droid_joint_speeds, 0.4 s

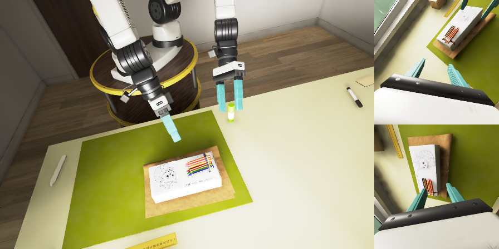R joints 24 14 -9 134 17 5 73, 479 -380 158, 38 -11 -92, -77 52 -38, 60. L joints -7 41 24 114 -37 -6 -54, 599 -206 173, 36 -61 -71, -82 16 -55, 70. Camera 820 -700 663, -46 53 -72, 83 54 -13

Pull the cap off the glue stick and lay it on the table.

[-0.42, 0.10, -0.01, -0.22, 0.02, 0.62, 0.19, 0.46, 1.14, 0.07, 0.76, 0.45, -0.19, -0.03, 0.22, 0.37]
